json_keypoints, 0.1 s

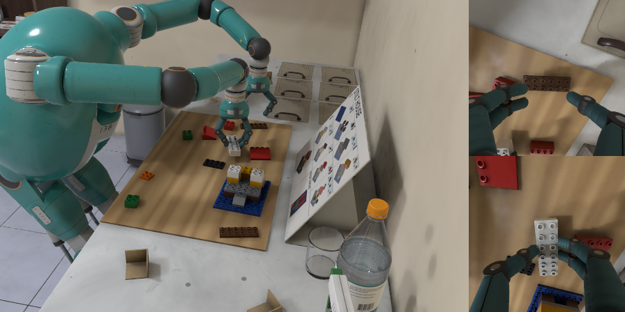R 475 131 51, 1 -1 -100, 93 37 0, 25, tips 0 -20 145, 12 22 146, -12 22 146. L 501 334 57, 0 1 -100, 95 32 0, 56, tips 0 38 137, 12 -35 134, -12 -35 134. Base. Camera 738 -1040 739, -18 83 -52, 97 24 4
{"right": {"points": [473.8, 132.0, 170.7, 453.7, 122.8, 50.6, 495.7, 139.4, 50.8], "thumb": [0.0, -20.3, 144.5], "index": [11.5, 21.9, 145.9], "middle": [-11.5, 21.9, 146.1]}, "left": {"points": [501.8, 332.6, 177.1, 537.1, 346.1, 57.2, 465.6, 322.0, 57.1], "thumb": [0.0, 37.9, 136.9], "index": [11.5, -34.7, 133.8], "middle": [-11.5, -34.6, 134.4]}, "base": [0.0, 0.0, 0.000]}

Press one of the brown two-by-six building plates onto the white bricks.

{"right": {"points": [490.7, 100.6, 191.1, 478.9, 91.3, 71.1, 503.5, 109.6, 71.2], "thumb": [0.0, 8.0, 130.7], "index": [11.5, -1.1, 136.9], "middle": [-11.5, -2.2, 137.1]}, "left": {"points": [501.8, 332.5, 177.1, 535.5, 345.4, 57.1, 467.3, 322.4, 57.1], "thumb": [0.0, 34.9, 136.4], "index": [11.5, -32.2, 133.8], "middle": [-11.5, -32.7, 133.7]}, "base": [0.1, 0.1, 0.000]}
